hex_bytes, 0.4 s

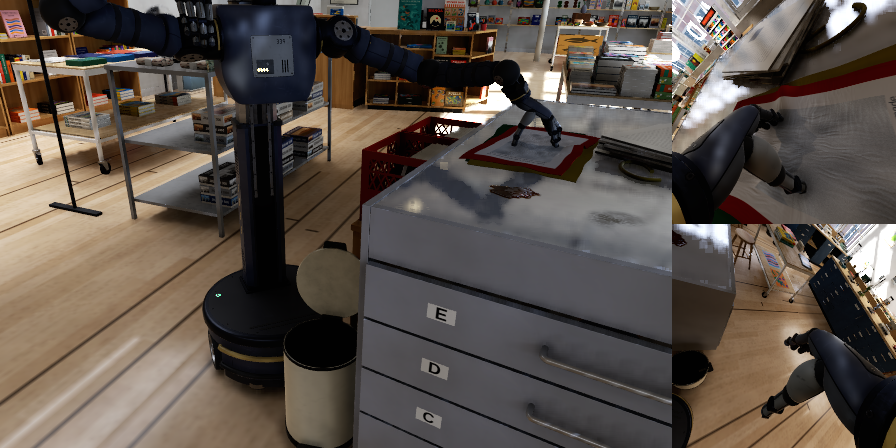R -299 89 1201, 0 100 0, 39 0 -92, 96, tips 15 -12 123, 21 106 124, 4 106 125, -13 107 122, -28 104 102. L 588 377 1415, 2 100 0, -100 2 6, 96, tips 15 11 122, 21 -106 124, 4 -107 125, -13 -107 121, -28 -103 103. Camera 1310, 1 42 91, 100 -1 0

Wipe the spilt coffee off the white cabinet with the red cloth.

8008008008008008000008008008008008008008008008008008008008008008007FF80080080080080015E8008008008008008007FF80D7FC800800800800800800
